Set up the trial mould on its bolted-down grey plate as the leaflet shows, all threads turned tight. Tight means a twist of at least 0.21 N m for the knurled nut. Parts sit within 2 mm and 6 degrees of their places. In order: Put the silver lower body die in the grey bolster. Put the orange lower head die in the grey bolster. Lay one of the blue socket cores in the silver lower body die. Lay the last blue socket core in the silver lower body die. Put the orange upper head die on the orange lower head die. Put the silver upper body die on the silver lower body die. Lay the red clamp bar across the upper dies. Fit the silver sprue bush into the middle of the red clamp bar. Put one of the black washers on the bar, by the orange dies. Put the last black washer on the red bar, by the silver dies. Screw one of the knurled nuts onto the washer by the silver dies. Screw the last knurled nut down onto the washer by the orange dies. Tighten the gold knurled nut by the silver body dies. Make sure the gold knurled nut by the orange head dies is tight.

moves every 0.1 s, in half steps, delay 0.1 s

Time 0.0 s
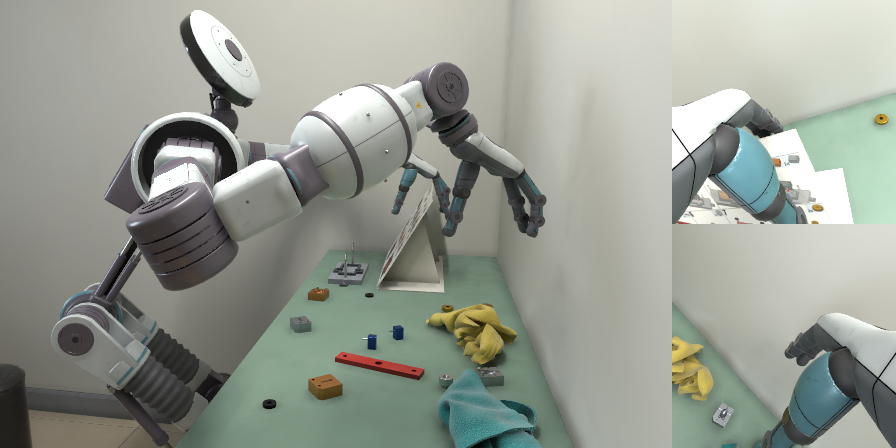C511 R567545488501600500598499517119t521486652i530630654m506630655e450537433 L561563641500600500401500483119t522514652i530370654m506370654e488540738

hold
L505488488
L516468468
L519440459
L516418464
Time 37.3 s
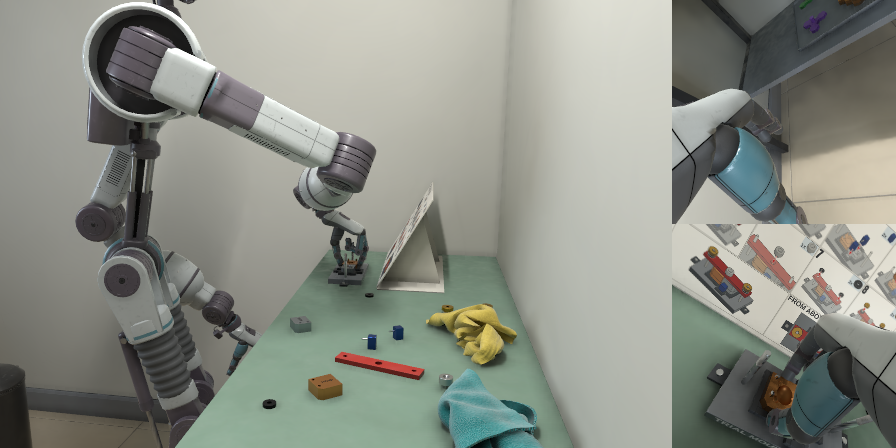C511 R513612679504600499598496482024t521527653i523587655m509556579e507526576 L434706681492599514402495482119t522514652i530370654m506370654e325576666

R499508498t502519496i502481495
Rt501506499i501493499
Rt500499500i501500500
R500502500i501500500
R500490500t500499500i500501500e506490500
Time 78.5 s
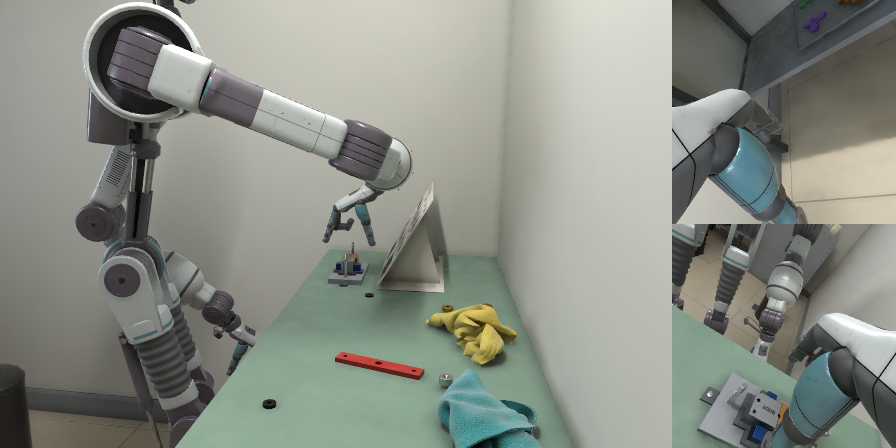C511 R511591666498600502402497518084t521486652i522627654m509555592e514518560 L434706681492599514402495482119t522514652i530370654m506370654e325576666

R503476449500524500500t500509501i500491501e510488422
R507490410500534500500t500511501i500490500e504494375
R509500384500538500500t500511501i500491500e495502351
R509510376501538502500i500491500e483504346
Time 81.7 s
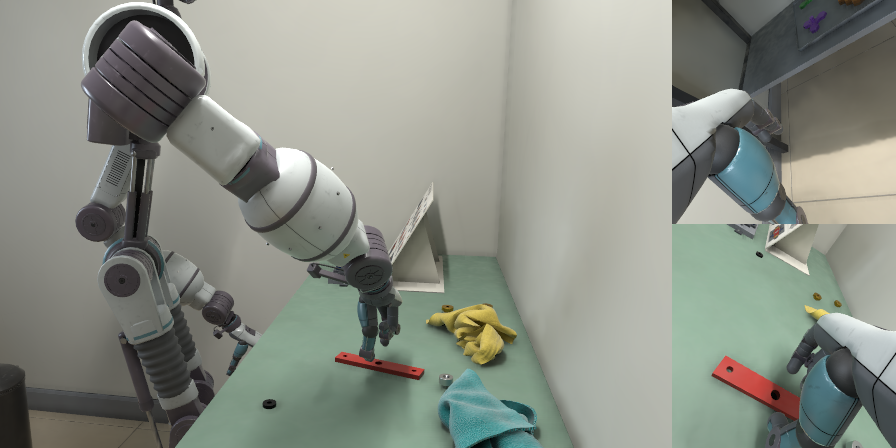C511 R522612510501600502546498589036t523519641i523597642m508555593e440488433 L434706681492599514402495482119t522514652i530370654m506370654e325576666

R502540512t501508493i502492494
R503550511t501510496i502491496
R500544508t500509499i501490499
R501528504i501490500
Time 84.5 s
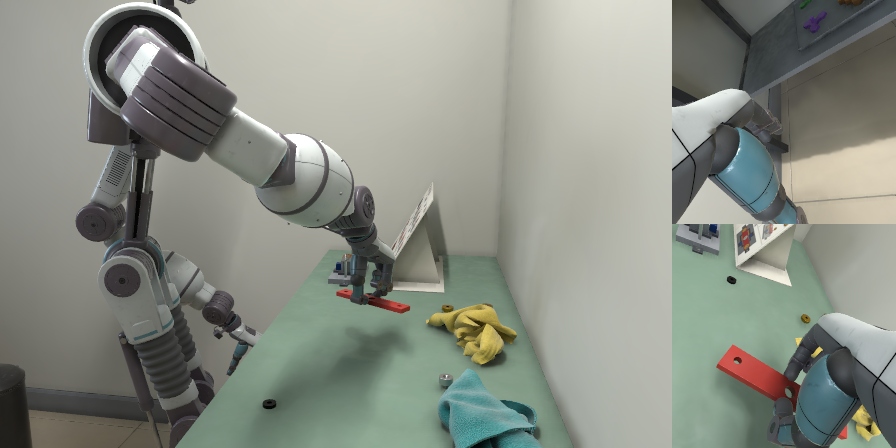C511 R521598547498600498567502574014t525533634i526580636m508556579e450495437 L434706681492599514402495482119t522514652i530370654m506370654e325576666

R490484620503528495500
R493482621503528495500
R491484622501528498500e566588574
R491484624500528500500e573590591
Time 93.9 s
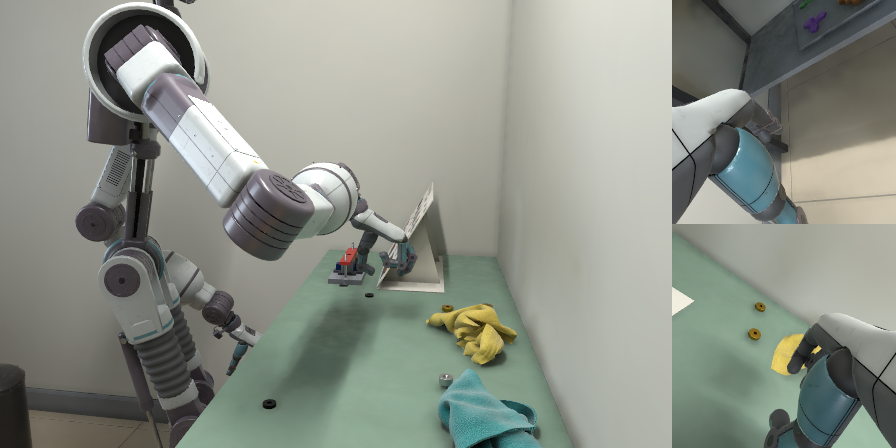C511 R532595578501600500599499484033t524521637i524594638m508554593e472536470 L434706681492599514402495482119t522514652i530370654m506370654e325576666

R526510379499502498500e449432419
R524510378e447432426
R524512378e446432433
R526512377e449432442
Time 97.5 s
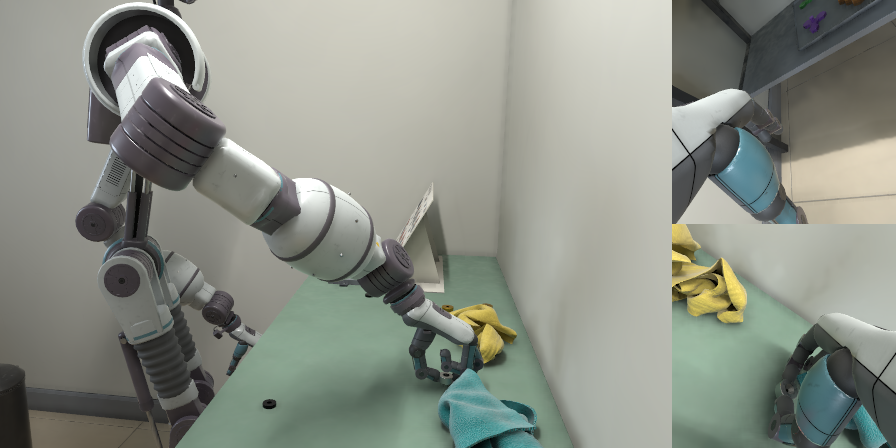C511 R552619491502600500598498483008t524536633i528576636m508554583e445504438 L434706681492599514402495482119t522514652i530370654m506370654e325576666

R493410525500494500500
R485428563500494500500m500501498
R476462601500492500500
R474484623500492500500
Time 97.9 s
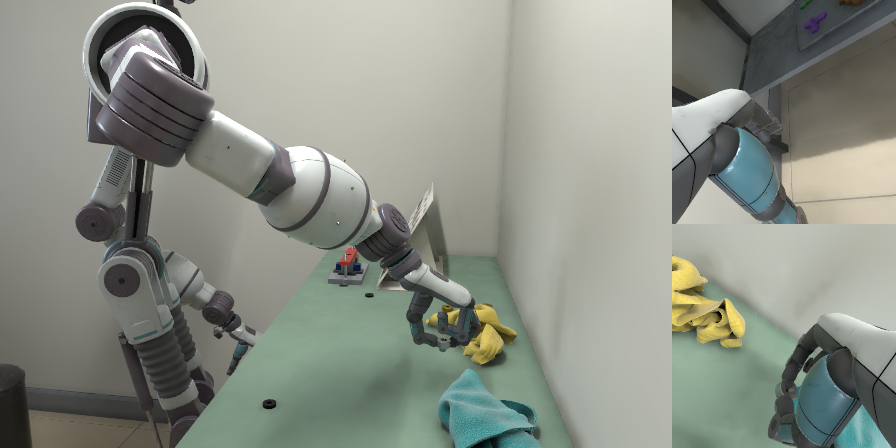C511 R551603497503600500599497486009t524536633i528576636m508554580e443497435 L434706681492599514402495482119t522514652i530370654m506370654e325576666

R475488625500494500500e535542525
R475488625501494502500
R473488625501492502500
R470490624500492500500
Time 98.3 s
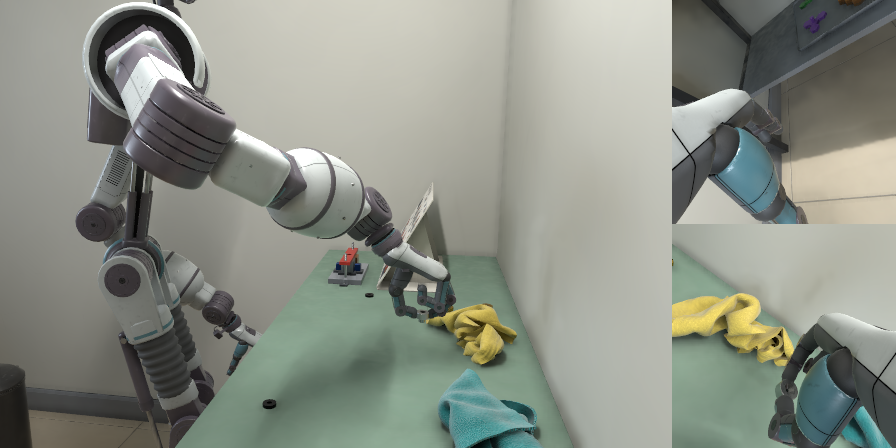C511 R545599524503600500600497491009t524536633i528576636m508555579e450506440 L434706681492599514402495482119t522514652i530370654m506370654e325576666

R472488623500494500500
R474488623500494500500e550560554
R474490623500492500500e554558561
R473488625500492500500e554562567
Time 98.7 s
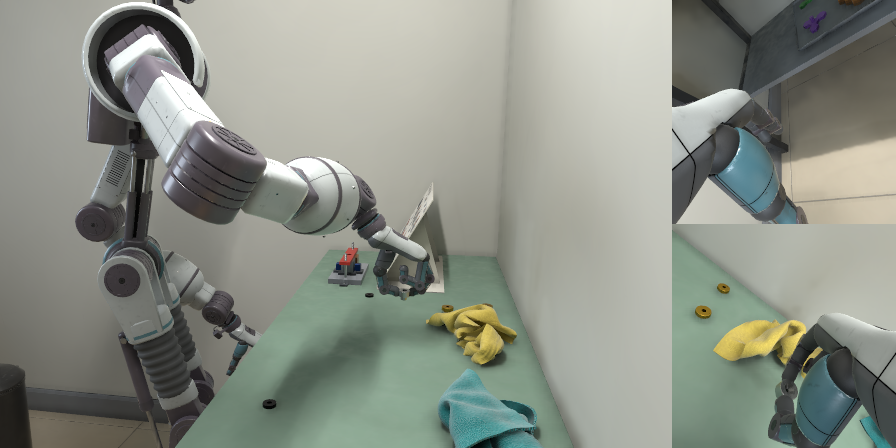C511 R539597552503600500600497496009t524536633i528576636m508555579e459520450 L434706681492599514402495482119t522514652i530370654m506370654e325576666

R472490623500492500500e552564576
R472488623500492500500e552560583
R472488623500494500500e552558589
R472490623501494502500e550556596
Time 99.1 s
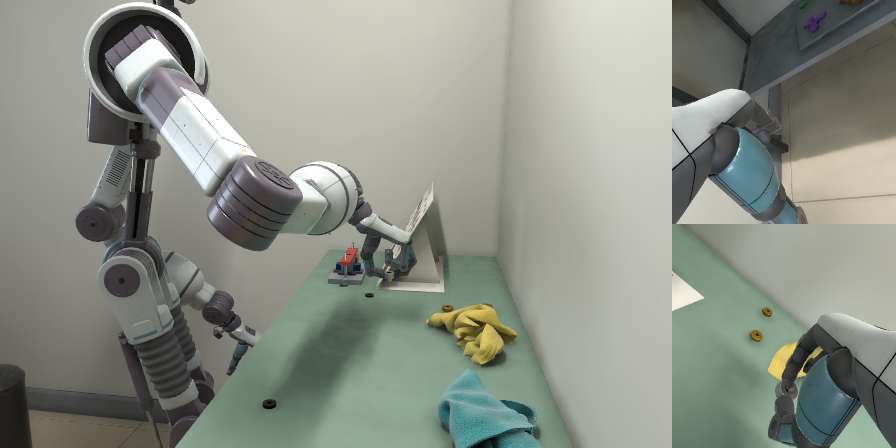C511 R533594579503600500600496502009t524536633i528576636m508555579e471533467 L434706681492599514402495482119t522514652i530370654m506370654e325576666

R475488625500492500500e547552601
R475486625500492500500e544546606
R470490624500494500500e542542611
R472488621500494500500e538536612
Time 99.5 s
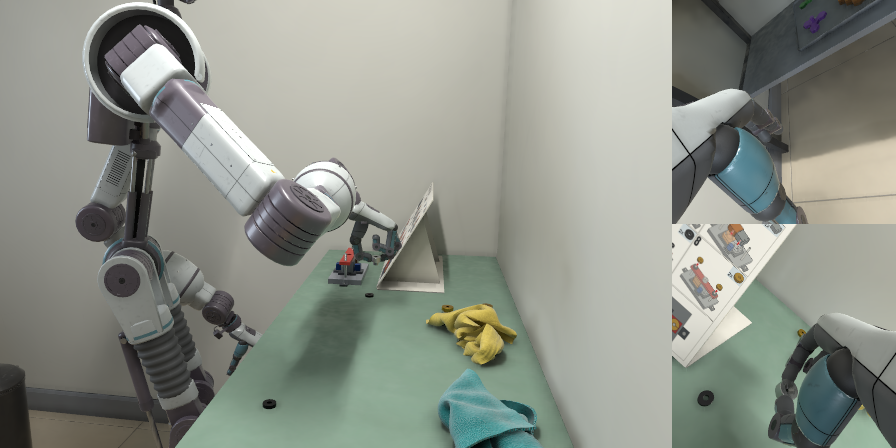C511 R527592606503600500600497508009t524536633i528576636m508555579e481545489 L434706681492599514402495482119t522514652i530370654m506370654e325576666

R472488623500492500500e533530616
R472488623502492499500e529524617
R472488623502494499500t502511496m500501500e523520618
R474488623499494498500e520516621
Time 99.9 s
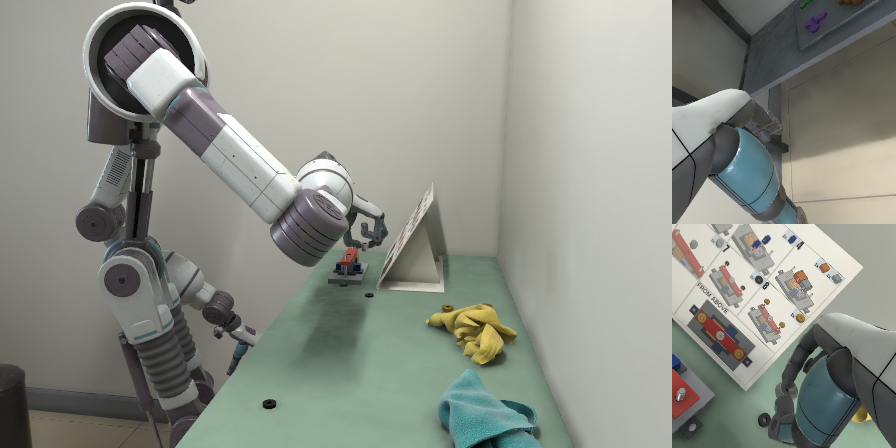C511 R521589633503600501599497513009t524536633i528576636m508555579e489551514 L434706681492599514402495482119t522514652i530370654m506370654e325576666

R474486623499492498500e515510621
R470492624500492500500e508506619
R472498617502492499500e502504610
R482534585502494499500e490510570
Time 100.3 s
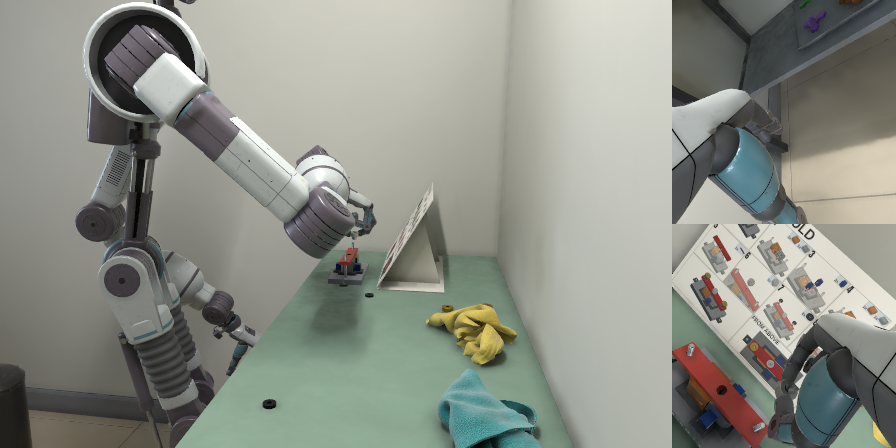C511 R515587660503600500598497518009t525536633i528576636m508556579e492554541 L434706681492599514402494482119t522514652i530370654m506370654e325576666

R489574547502494499500e480520529
R496574516e482522501
R498550501
R501526496502498499500
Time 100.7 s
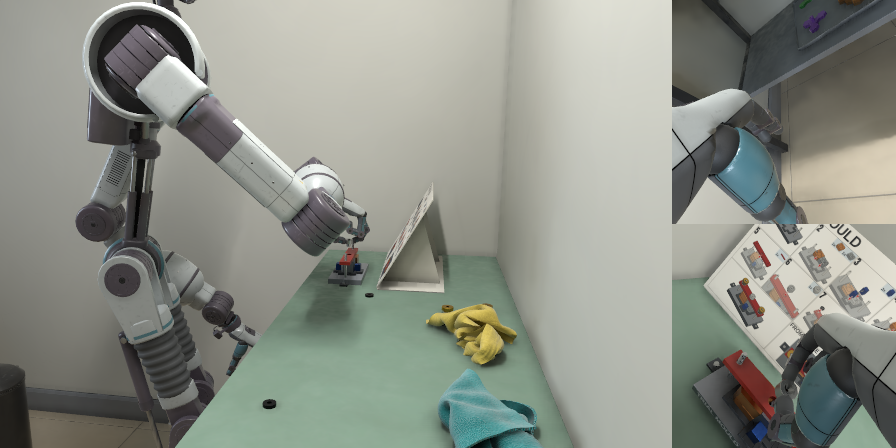C511 R512598674504600500598497522009t525536633i528576636m508556579e489557552 L434706681492599514402494482119t522514652i530370654m506370654e325576666

hold
hold
hold
R499502498497500497500
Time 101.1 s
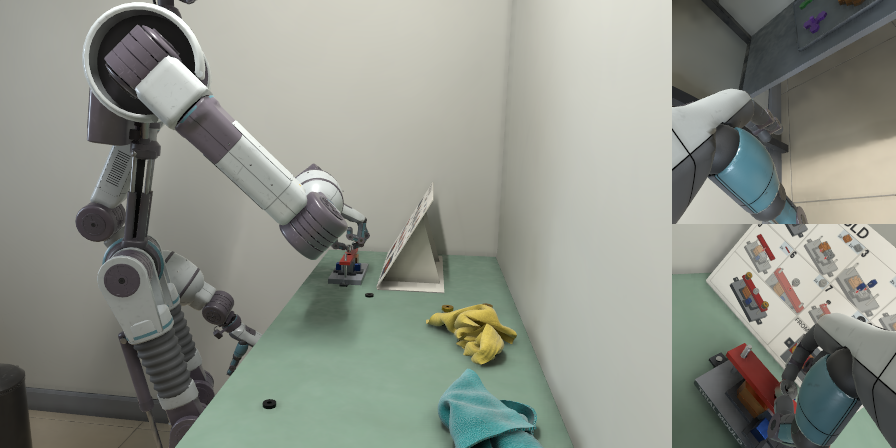C511 R512602673504600501597496523009t525536633i528576636m508556579e489558551 L434706681492599514402495482119t522514652i530370654m506370654e325576666

R499504498496500493500
R500508500496500495500
R500510500
R500508500
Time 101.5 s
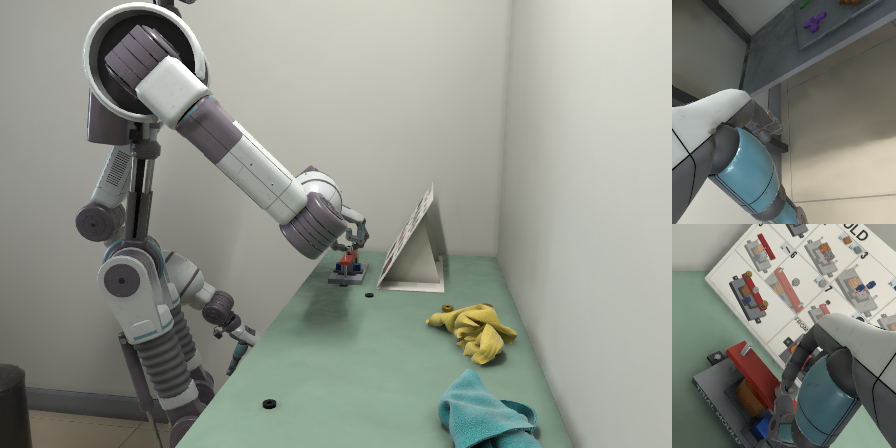C511 R512603673507600499597493523009t525536633i528576636m508556579e488558552 L434706681492599514402495482119t522514652i530370654m506370654e325576666

R500508500
R500514500
R499516498
hold
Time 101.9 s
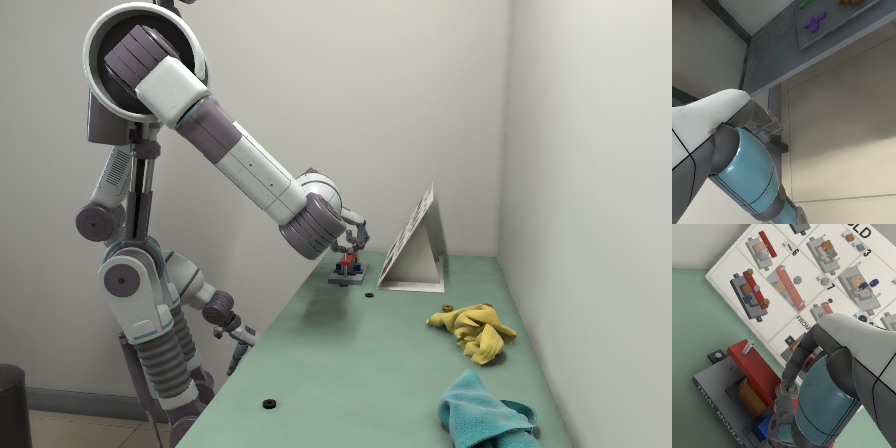C511 R512604673507600499597493523009t525536633i528576636m508556579e488558552 L434706681492599514402495482119t522514652i530370654m506370654e325576666

R499510498
hold
Rt503510497i501486493
R499510498500502500500
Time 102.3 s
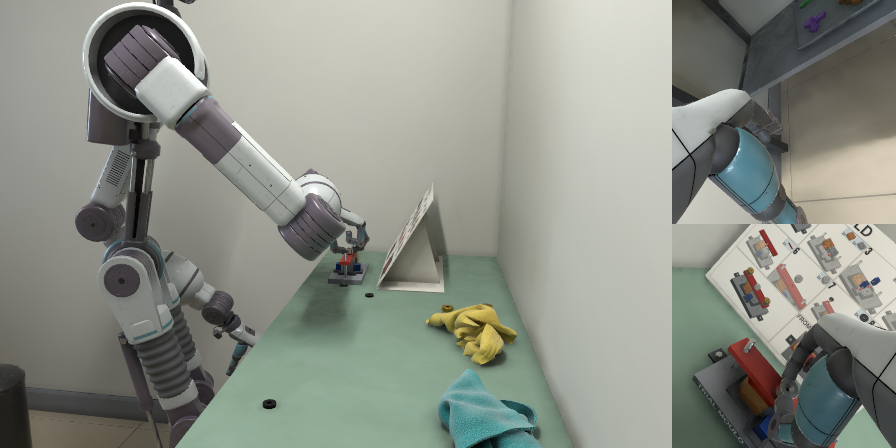C511 R512605673507600499597493523009t525536632i528575635m508556579e488559552 L434706681492599514402494482119t522514652i530370654m506370654e325576666

R499508498500510500500
R499508498498524501500e487510527
R499508498498544501500e473518550
R498506499500564500500e459526571
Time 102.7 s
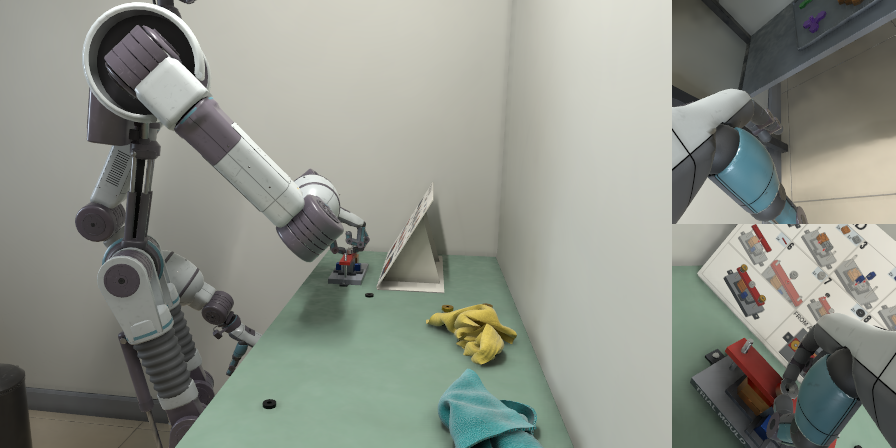C511 R512605673506600499599494514009t526536632i527575635m508556579e486560554 L434706681492599514402495482119t522514652i530370654m506370654e325576666

R496506499499572498500
R494506502498568499500e472506579
R493502511500546500500e538452557
R495504506498524501500e593402531
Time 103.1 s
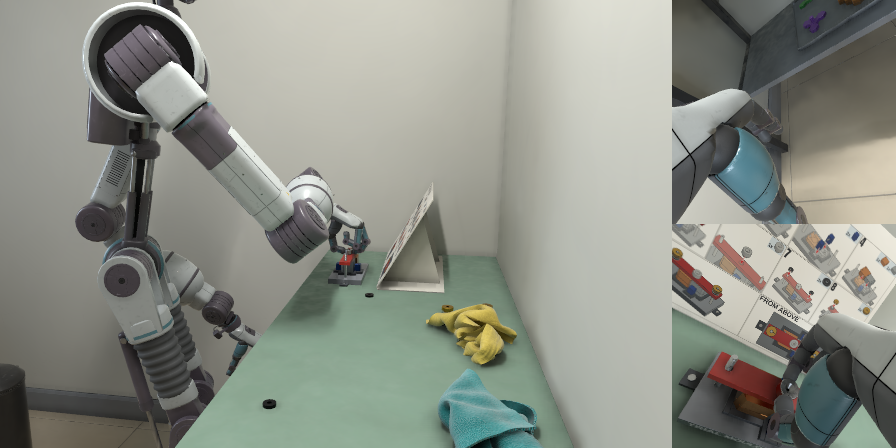C511 R512605673505600497594494467009t525536633i527575634m508556579e479564569 L434706681492599514402495482119t522514652i530370654m506370654e325576666

R498504494496514501500e581408519
R498504492496512501500e543448516
R497504497498510501500t500510496i502488495e516478512
Rt500511496i502487495
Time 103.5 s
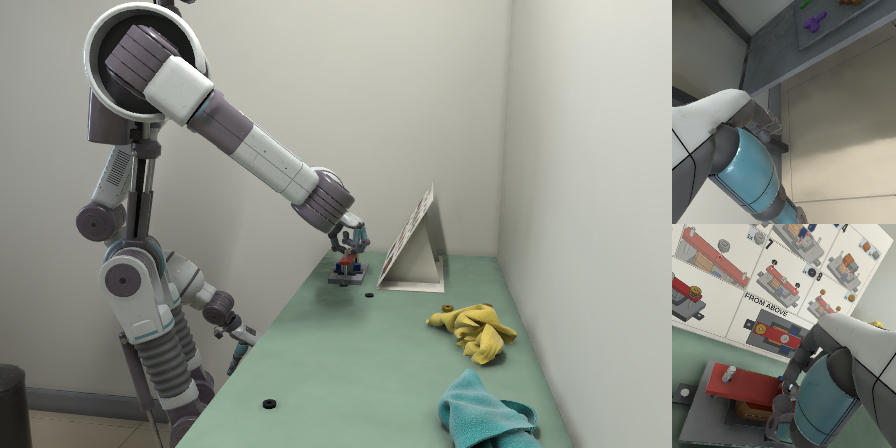C511 R512605673505600496588494454009t527536633i527575634m508556579e493547574 L434706681492599514402494482119t522514652i530370654m506370654e325576666

hold
hold
Rt500509497i502490496
R497506497t500503499i501496499
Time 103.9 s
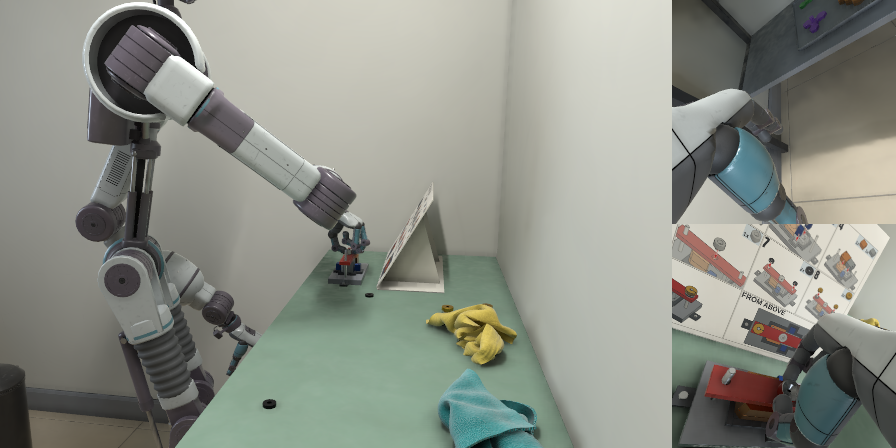C511 R512605673504600495587494452009t527536633i527575634m508556579e494546575 L434706681492599514402495482119t522514652i530370654m506370654e325576666

R497504497t500499500i500499500
R497502497i499500500
R498490499t500499500i499500500e517480501
R498472494t499499500i500500499e533456498
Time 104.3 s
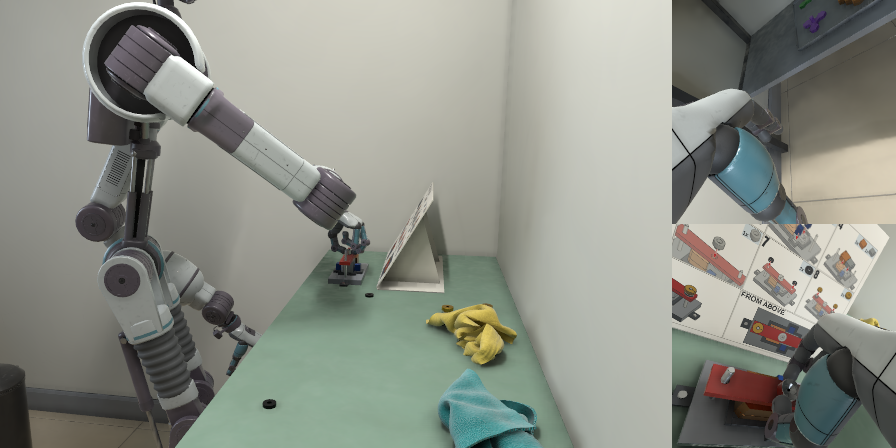C511 R511605673504600495587494452011t527535633i526577635m508556579e494546575 L434706681492599514402495482119t522514652i530370654m506370654e325576666

R505454475500494500500t500497500i500501499e540452473
R512450450501488502500t499494500i499508500m500499503e540462440
R521472418501484504500t498491501i498512500m500500507e536476404
R527492394501484504500t497490503i498513500m500500507e530482376
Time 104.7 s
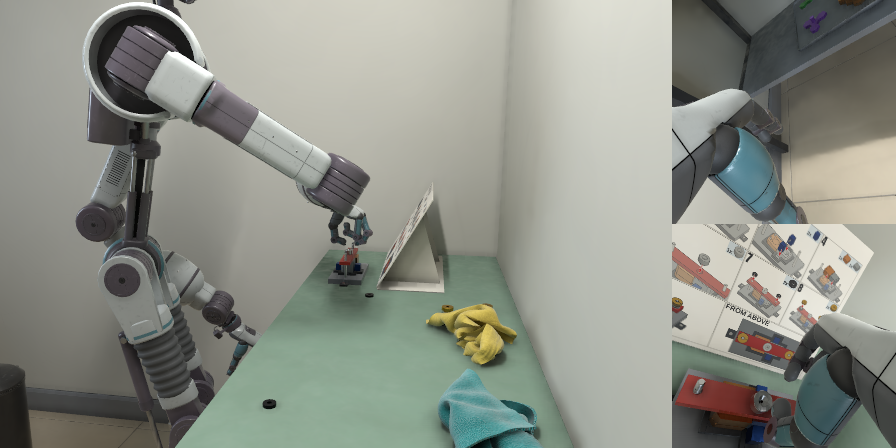C511 R513596665504600496590494457018t526530633i526582634m508555581e502538569 L434706681492599514402495482119t522514652i530370654m506370654e325576666

R530502383502484501500i499509501m500500508e522480366
R528504383502484501500t499498500m500499506e516478364
R526510386501484504500m500499506e507474364
R526520392501484504500e497474371
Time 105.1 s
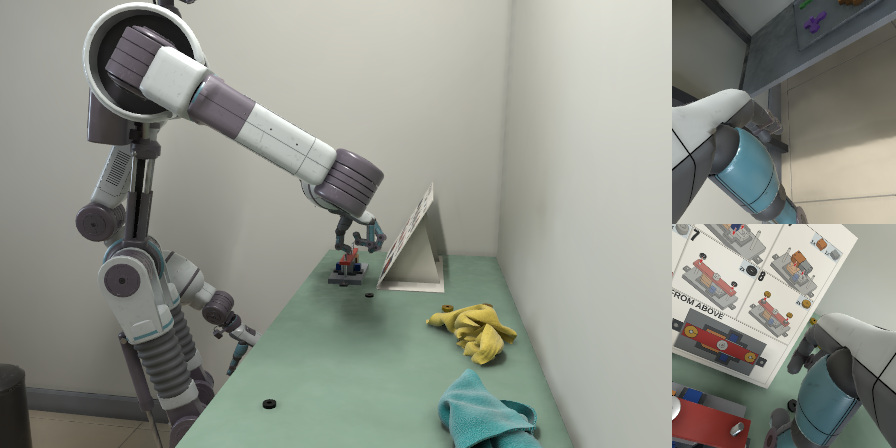C511 R519597640504600498595496469031t524522635i525593635m508555590e507533540 L434706681492599514402495482119t522514652i530370654m506370654e325576666

R521546418501484502500e487488400
R512572448501484502500e482504434
R506566477501488502500e486512467
R503542495502494499500e492510488
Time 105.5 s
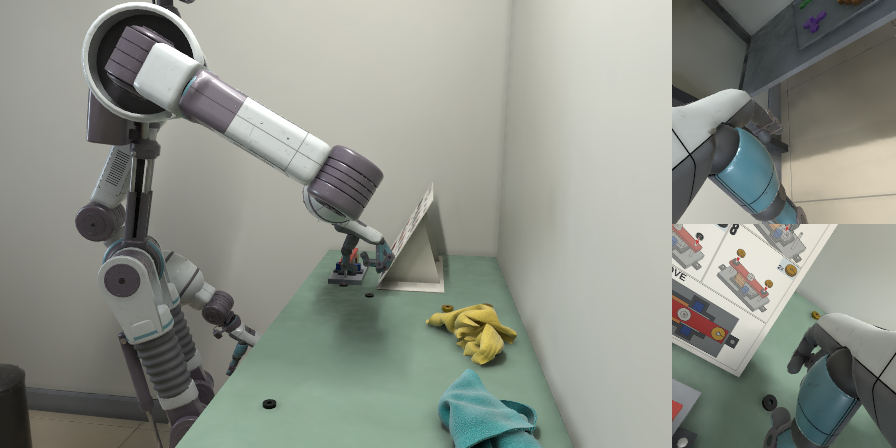C511 R523608624502600499598498481031t524523634i525593635m508554593e505530519 L434706681492599514402494482119t522514652i530370654m506370654e325576666

R501520502
R498510499
R500502500500500500500
R500500500
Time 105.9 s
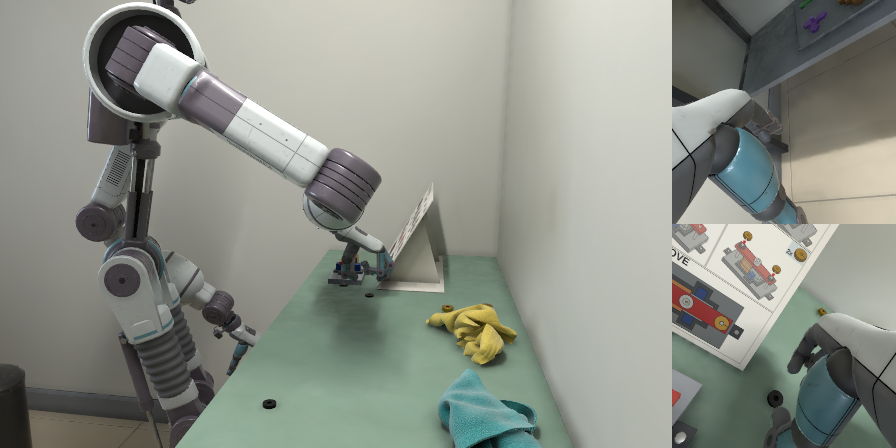C511 R523612624503600500598497483031t524523634i525593635m508554593e504532517 L434706681492599514402495482119t522514652i530370654m506370654e325576666

R500502500t500502499i500498500
R502510499t500505499i500495500
R506522498t500505499
R510538497i501495500
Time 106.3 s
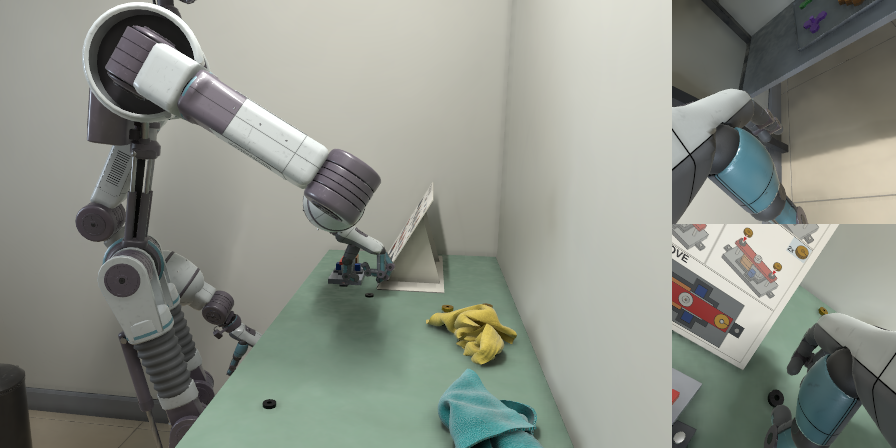C511 R523613624503600499598497483026t524526634i525590635m508554593e504532517 L434706681492599514402495482119t522514652i530370654m506370654e325576666

R511548497t500504500i500496500
R507542496i500497500e494510502
R501528498t500503500
R500512500t500500499i500498499
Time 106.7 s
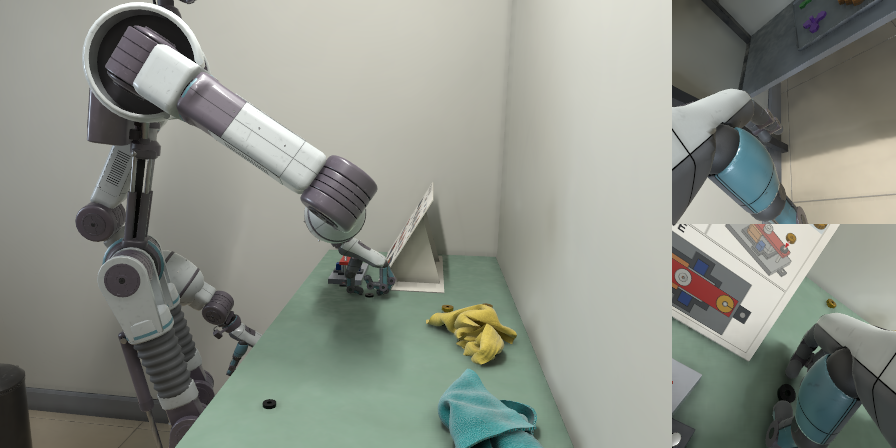C511 R525622623503600499598497483019t524530633i525585635m508554593e502535518 L434706681492599514402495482119t522514652i530370654m506370654e325576666

Rt501504498i501494498m500500497
R498506501t501509497i502489496m500499496
Rt501511497i502489496
Ri501492498m500500496
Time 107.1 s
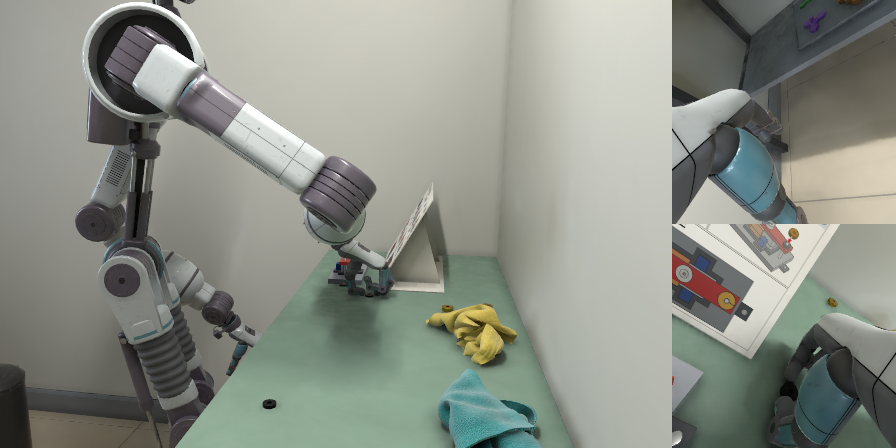C511 R525623624503600500598497483008t525536631i527577632m508554590e502536518 L434706681492599514402495482119t522514652i530370654m506370654e325576666

R502502499t501508498i501492498m500500496
Rm500500496
Rt501510497i502490497m500500496
Rt501511497i502489497m500500496
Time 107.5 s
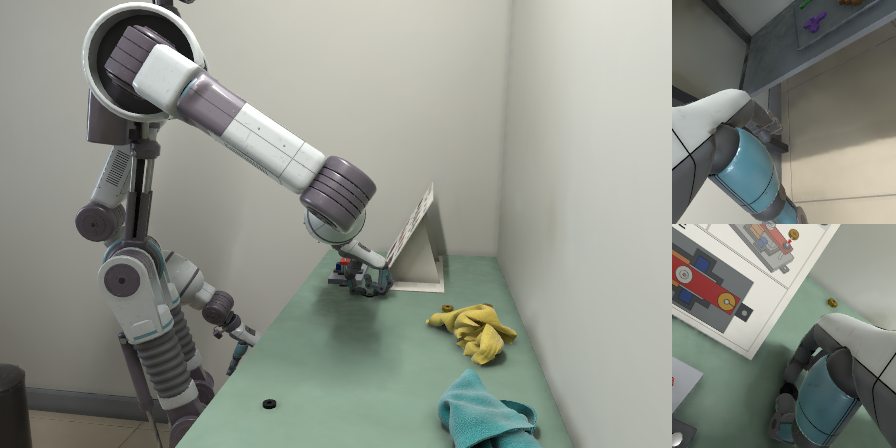C511 R525623624503600500598497483007t524538631i527576633m509554585e502536518 L434706681492599514402495482119t522514652i530370654m506370654e325576666

Rm500500496
Rt501512496i501489496m500501497
hold
R499506498i502489495m500501498
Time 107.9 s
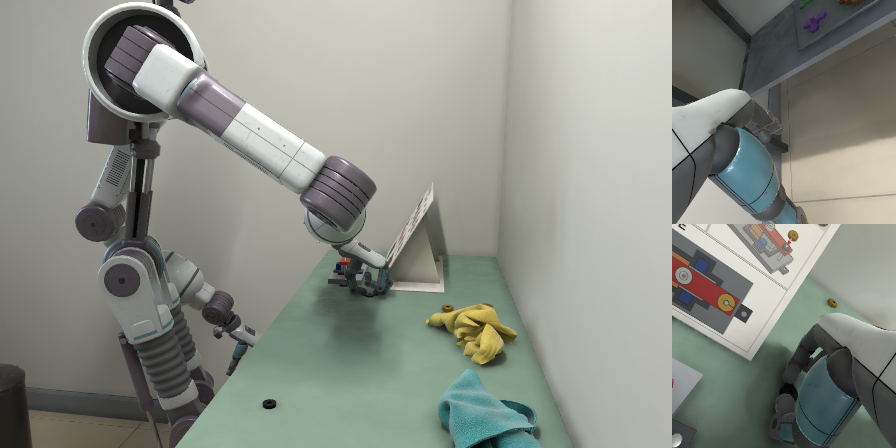C511 R525623624503600500598497483007t524538632i527575634m509555580e502536518 L434706681492599514402495482119t522514652i530370654m506370654e325576666

hold
R501504498
R499490498501498502500
R499472498501496502500
R500436500500486500500e517460480
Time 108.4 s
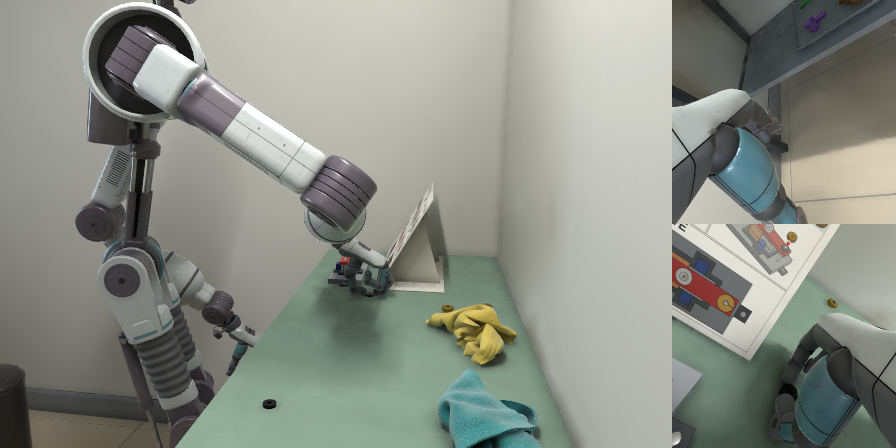C511 R525621623502600500599498484007t524538633i527575635m509555579e502535517 L434706681492599514402494482119t522514652i530370654m506370654e325576666

R500408500500474500500e526438467
R501390502500466500500e525424459
R497390509501460502500e525424463
R494406542501456502500e527434492
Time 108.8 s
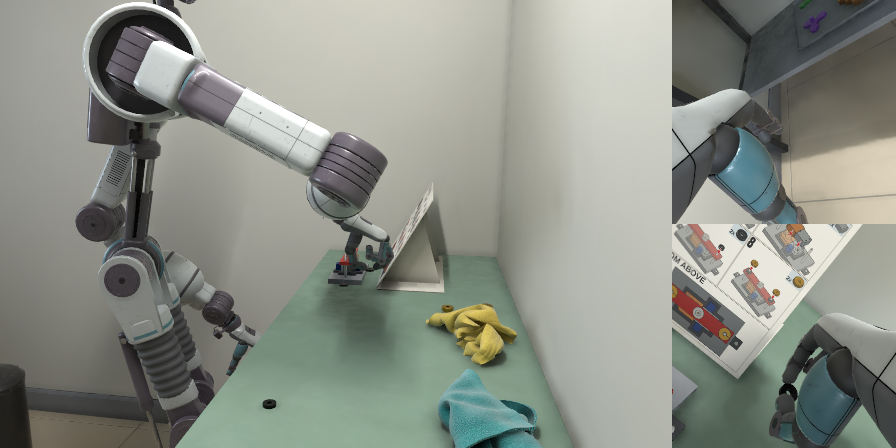C511 R525601624503600500600497504007t524538633i527575635m509555579e506524511 L434706681492599514402495482119t522514652i530370654m506370654e325576666

R489434574501454502500e529452527
R487462602501456502500e528472558
R484486615501460502500e525488578
R483500618502462499500e521496585
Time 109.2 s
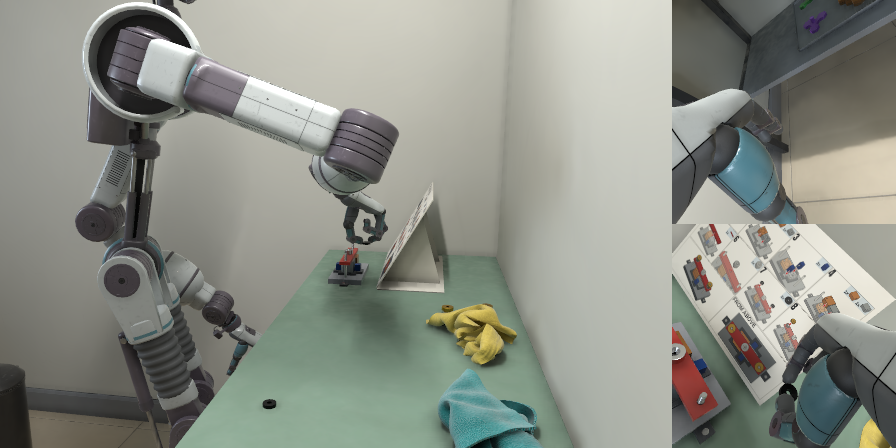C511 R522588641502600501593498537007t524538633i527575635m509555579e513513516 L434706681492599514402495482119t522514652i530370654m506370654e325576666

R483500618502462499500e518494587
R483498618502464499500e514492588
R483500618502464501500e510492589
R481502618502462501500e506492588
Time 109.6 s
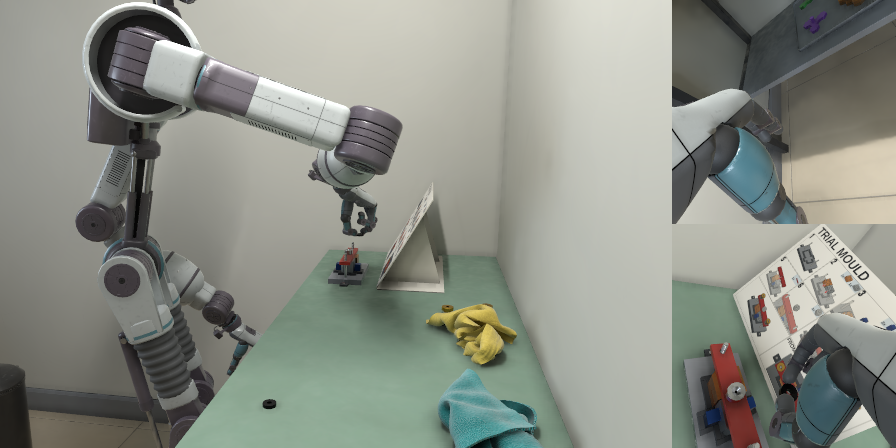C511 R519588667502600501579498561007t524538633i527575635m509555579e517511535 L434706681492599514402495482119t522514652i530370654m506370654e325576666

R484504615504462499500e503490587
R488518598504462499500e499496573
R488538572502466501500e495508554
R494542537502478501500e492516530
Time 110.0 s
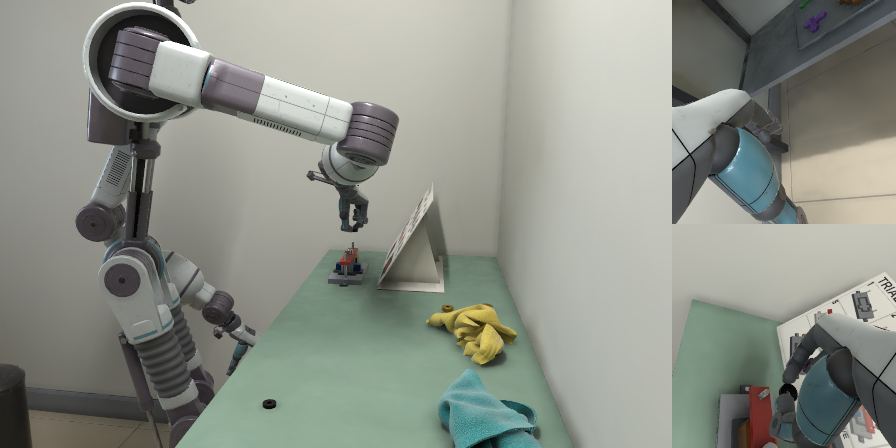C511 R515591690502600502559498581007t524538633i527575635m509555579e518509554 L434706681492599514402494482119t522514652i530370654m506370654e325576666

R499536511504490499500e493518506
R500522500
R499510498
hold
